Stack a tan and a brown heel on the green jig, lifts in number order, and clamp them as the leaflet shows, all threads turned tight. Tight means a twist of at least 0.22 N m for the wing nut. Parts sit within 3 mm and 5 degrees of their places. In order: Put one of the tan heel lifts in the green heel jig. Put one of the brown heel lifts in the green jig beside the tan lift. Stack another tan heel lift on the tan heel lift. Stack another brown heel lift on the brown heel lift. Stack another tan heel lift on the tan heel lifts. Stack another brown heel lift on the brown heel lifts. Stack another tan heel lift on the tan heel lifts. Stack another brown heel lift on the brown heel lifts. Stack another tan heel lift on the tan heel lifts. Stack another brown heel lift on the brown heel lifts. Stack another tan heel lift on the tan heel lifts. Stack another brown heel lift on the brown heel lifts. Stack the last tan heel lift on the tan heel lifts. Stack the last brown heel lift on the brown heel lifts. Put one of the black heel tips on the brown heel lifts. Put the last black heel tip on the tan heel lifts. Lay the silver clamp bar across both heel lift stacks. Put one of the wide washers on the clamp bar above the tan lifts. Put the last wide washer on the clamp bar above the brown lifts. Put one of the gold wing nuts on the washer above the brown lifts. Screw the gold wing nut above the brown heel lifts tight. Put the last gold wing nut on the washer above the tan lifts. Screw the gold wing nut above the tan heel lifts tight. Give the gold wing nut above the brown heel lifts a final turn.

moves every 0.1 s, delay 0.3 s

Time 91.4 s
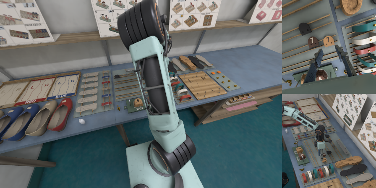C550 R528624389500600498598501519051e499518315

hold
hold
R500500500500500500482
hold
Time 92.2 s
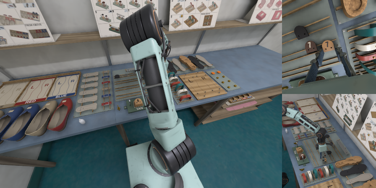C550 R529631392500600499598501519044e499522320

R499482498
R492477487
R481479471
R474485460500499500500e494476457
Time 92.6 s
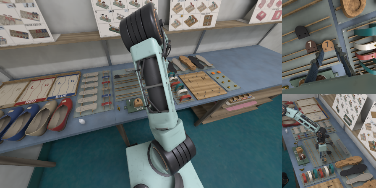C550 R529629392500600500598501519044e499521319

R471491456500498500500
R470495455499497500500
R471496456
R471496456499498500500
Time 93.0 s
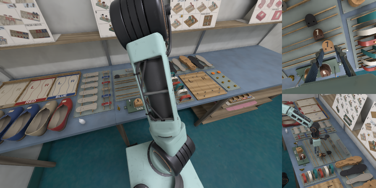C550 R520621378499600501598500520044e498513305

R471496455499498500500
R471496455499498500500
R471496456498498500500
R474497461
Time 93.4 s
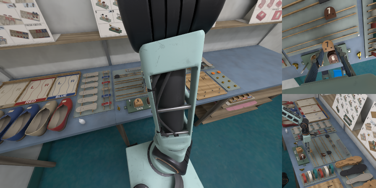C550 R509619361500600501597500523044e504503285

R479500468499499500500
R487503479
R493504490499500501500
R497504497
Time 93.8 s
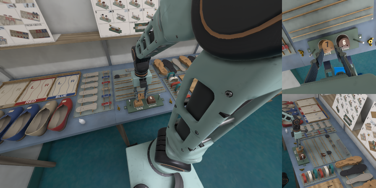C550 R497617342500600501597500526044e523499273

R500502499
hold
hold
hold
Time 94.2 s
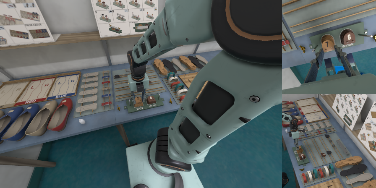C550 R494619336500600500596500527044e527499272

R500501500
R500502500
R500504500
R500505500
R500505501
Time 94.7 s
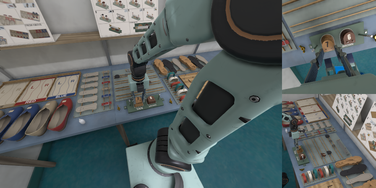C550 R494619336500600500596500527044e527499272

R500505501
R500505500
R500505500
R500504500
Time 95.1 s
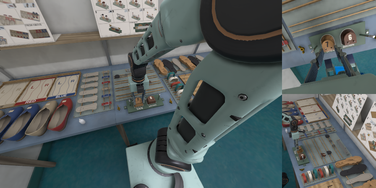C550 R494621336499600500596501527044e525499273

hold
hold
R500500500500500500510
R500500500500500500507
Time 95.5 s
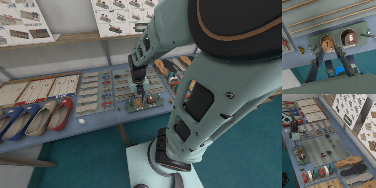C550 R494623336500600500596500527044e522499273

hold
hold
hold
R501494501
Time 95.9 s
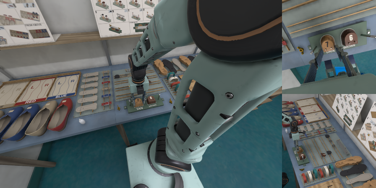C550 R494623336500600500596500527051e522499273

R502484504
R506483517499500500500
R510489534496500499500
R513497545494500498500
R514501549493500498500
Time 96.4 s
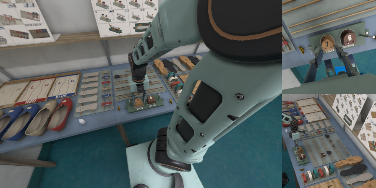C550 R494620337500600500596500527051e525499272

R515504548492500498500
R515505549491500498500e459534560
R514505547492500498500e474536558
R514505547492500498500e487538557
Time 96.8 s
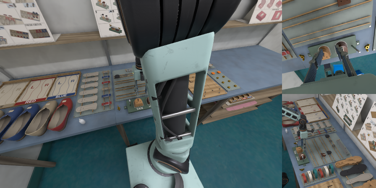C550 R498617352501600493596501526051e501504284

R514505547492500498500e497540556
R515505547493500498500e505543555
R513506541495500499500
R510506531
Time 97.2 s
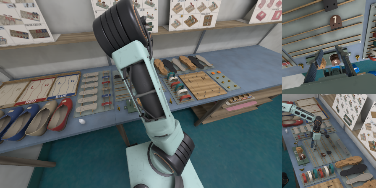C550 R505619376505597477597501526051e488520311

R507506520
R503505509
R501504503
hold
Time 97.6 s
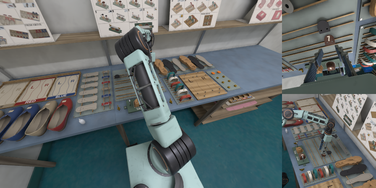C550 R510622394506595468597502526051e491537331

hold
hold
R500509497502501500500
R501517494503502500500
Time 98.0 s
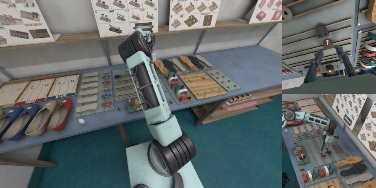C550 R511624396506595469597502526051e492539333

R501515494
R500509497
R500504499
hold
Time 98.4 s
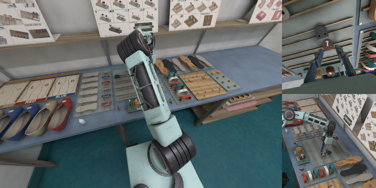C550 R512628395506596471597502524051e491538332

hold
hold
R500500500500500500482
hold
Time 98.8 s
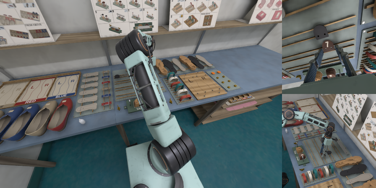C550 R512630394506596472597501524051e491538332

hold
hold
hold
hold
R500494501
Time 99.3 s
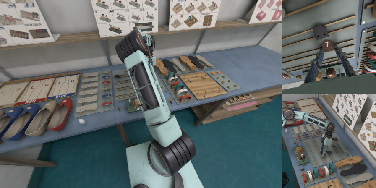C550 R512630394506596472597501524044e491538332

R500484502
R500478491502500500500
R501480471505500501500e494465464
R502484455508500502500e495454448
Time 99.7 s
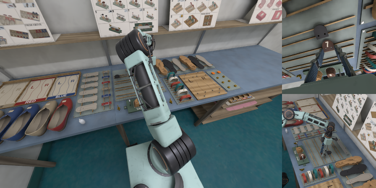C550 R512629394506596472597502524044e491537331

R503490450508499502500e502453442
R503494449508499501500e511457441
R503495448508499501500e522461438
R504495450508499501500e532465439
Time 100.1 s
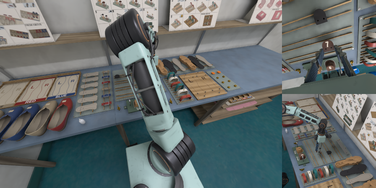C550 R513620381503598481597502524044e490524317

R503495456507500501500
R502496461506500501500
R502499464
R502501470501500501500
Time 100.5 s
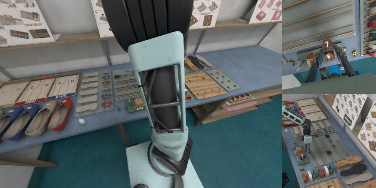C550 R514618359501600495597500526044e500506290

R501503481
R501504491
R500503497
hold
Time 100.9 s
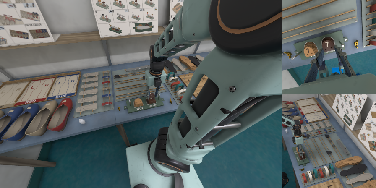C550 R515618344500600501596500526044e527499273

hold
R500500500
hold
R500501500
R500502500
R500503499
R500504500
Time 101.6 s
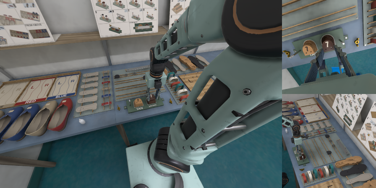C550 R515619343500600500597500526044e530499272

R500505500
R500505500
R501505500
R500505500
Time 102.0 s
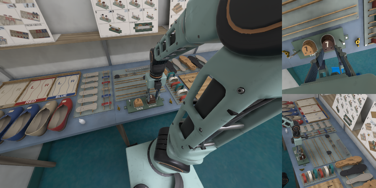C550 R515621343500600500597500526044e528499273

hold
hold
hold
R500500500500499500510
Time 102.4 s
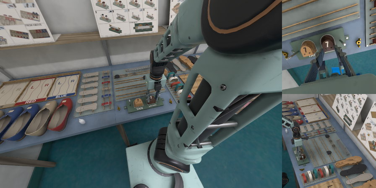C550 R516623342500600500597500526044e525499274

R500500500500499500505
R500500500500500500500
hold
R500496502
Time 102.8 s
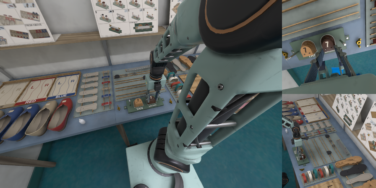C550 R516623342500600500596500527047e525499274

R500486505
R499482514
R496488530
R493496543e434510532
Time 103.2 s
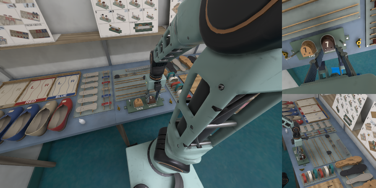C550 R516623342500600500596500527049e525499273

R493502549
R495504552
R493506554
R493506554
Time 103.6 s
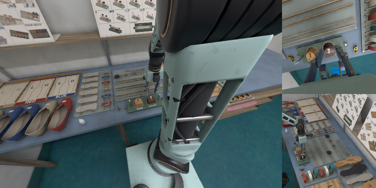C550 R514617355500600500596500527049e511501280

R493505554
R493505553e487528541
R494508553502500500500e490531541
R494512549
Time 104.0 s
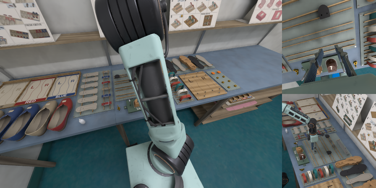C550 R510619378500600499596500526049e494512301

R496517536
R497521521
R499517509
R500510502501500500500
